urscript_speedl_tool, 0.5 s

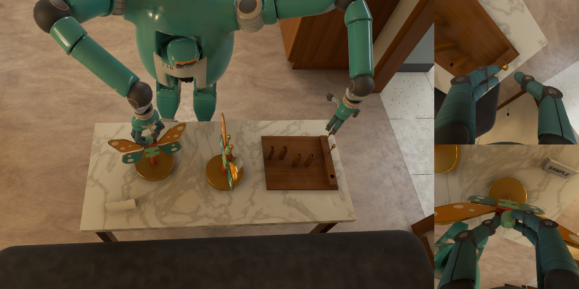R -172 997 595, 0 100 -1, -85 0 -53, 16, tips 0 -17 145, 12 16 147, -12 16 146. L 510 1046 702, 0 100 0, 68 0 74, 26, tips 0 22 145, 12 -21 146, -12 -21 147. Base. Camera 1193, 5 86 50, 100 -6 0

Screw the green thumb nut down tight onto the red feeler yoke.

speedl(in_tool([0.001, -0.001, 0.002, 0.01, -0.01, 0.49]), a=5) # right
rq_move(215) # right
set_thumb([0.000, -0.025, 0.006]) # right
set_index([0.000, 0.017, 0.005]) # right
set_middle([0.000, 0.020, 0.005]) # right
speedl(in_tool([0.000, 0.000, 0.000, 0.00, 0.00, 0.00]), a=5) # left
rq_move(203) # left
set_thumb([0.000, 0.000, 0.000]) # left
set_index([0.000, 0.000, 0.000]) # left
set_middle([0.000, 0.000, 0.000]) # left
set_base([0.000, 0.000, 0.000])
